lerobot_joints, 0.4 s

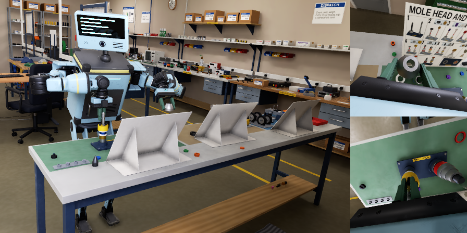R joints 113 41 -85 121 -89 94 -102, 407 -147 983, 1 0 -100, -5 100 0, 10. L joints 94 46 -57 118 -129 88 53, 570 199 1062, 67 -11 -74, -15 -99 0, 57. Torso joints 435. Base. Camera 1902 -775 1438, -77 59 -25, 59 80 9
{"right_j1.pos": 112.7, "right_j2.pos": 40.5, "right_j3.pos": -85.2, "right_j4.pos": 121.4, "right_j5.pos": -88.5, "right_j6.pos": 93.7, "right_j7.pos": -101.9, "right_grip.pos": 9, "left_j1.pos": 93.8, "left_j2.pos": 45.8, "left_j3.pos": -57.2, "left_j4.pos": 118.2, "left_j5.pos": -129.2, "left_j6.pos": 87.6, "left_j7.pos": 52.5, "left_grip.pos": 52, "t1.pos": 435.1, "forward.pos": 0.0, "left.pos": 0.0, "turn_left.pos": 0.0}

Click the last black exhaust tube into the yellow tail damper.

{"right_j1.pos": 111.7, "right_j2.pos": 40.6, "right_j3.pos": -85.8, "right_j4.pos": 121.5, "right_j5.pos": -89.9, "right_j6.pos": 92.9, "right_j7.pos": -102.0, "right_grip.pos": 0, "left_j1.pos": 93.8, "left_j2.pos": 45.8, "left_j3.pos": -57.2, "left_j4.pos": 118.3, "left_j5.pos": -129.2, "left_j6.pos": 87.7, "left_j7.pos": 52.5, "left_grip.pos": 43, "t1.pos": 435.2, "forward.pos": 0.0, "left.pos": 0.0, "turn_left.pos": 0.0}
